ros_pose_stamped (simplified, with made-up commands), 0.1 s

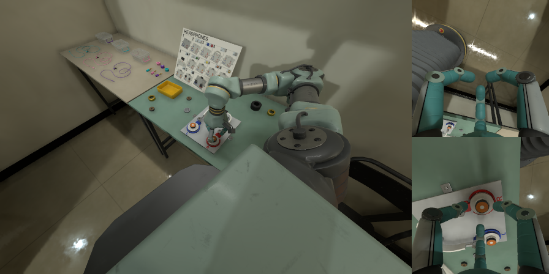R 330 -322 67, 0 0 -100, 55 84 0, 53, tips 0 -35 146, 30 17 146, -30 17 146. L 314 369 199, 0 0 -100, 42 91 0, 22, tips 0 19 133, 17 -10 132, -17 -9 133. Base. Head -41 55. Camera 78 -47 583, 42 -37 -82, -66 -75 0
right_pose: {position: {x: 0.3305, y: -0.3219, z: 0.0674}, orientation: {x: -0.287, y: -0.958, z: -0.002, w: 0.001}}
right_gripper: {position: 0.0532}
right_thumb: {thumb_x: 0.0000, thumb_y: -0.0346, thumb_z: 0.1462}
right_index: {index_x: 0.0301, index_y: 0.0173, index_z: 0.1463}
right_middle: {middle_x: -0.0300, middle_y: 0.0171, middle_z: 0.1462}
left_pose: {position: {x: 0.3144, y: 0.3692, z: 0.1994}, orientation: {x: -0.218, y: -0.976, z: 0.000, w: 0.001}}
left_gripper: {position: 0.0222}
left_thumb: {thumb_x: 0.0000, thumb_y: 0.0191, thumb_z: 0.1326}
left_index: {index_x: 0.0167, index_y: -0.0095, index_z: 0.1324}
left_middle: {middle_x: -0.0167, middle_y: -0.0093, middle_z: 0.1329}
base: {forward: 0.0000, left: 0.0000, turn_left: 0.000}
head: {pan: -0.718, tilt: 0.967}

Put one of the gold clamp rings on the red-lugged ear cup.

right_pose: {position: {x: 0.3234, y: -0.3549, z: 0.1085}, orientation: {x: -0.190, y: -0.982, z: -0.001, w: 0.003}}
right_gripper: {position: 0.0544}
right_thumb: {thumb_x: 0.0000, thumb_y: -0.0350, thumb_z: 0.1461}
right_index: {index_x: 0.0308, index_y: 0.0176, index_z: 0.1463}
right_middle: {middle_x: -0.0307, middle_y: 0.0174, middle_z: 0.1461}
left_pose: {position: {x: 0.3144, y: 0.3694, z: 0.1993}, orientation: {x: -0.218, y: -0.976, z: 0.000, w: 0.000}}
left_gripper: {position: 0.0224}
left_thumb: {thumb_x: 0.0000, thumb_y: 0.0181, thumb_z: 0.1327}
left_index: {index_x: 0.0168, index_y: -0.0096, index_z: 0.1324}
left_middle: {middle_x: -0.0164, middle_y: -0.0091, middle_z: 0.1328}
base: {forward: -0.0001, left: 0.0000, turn_left: 0.000}
head: {pan: -0.716, tilt: 0.967}
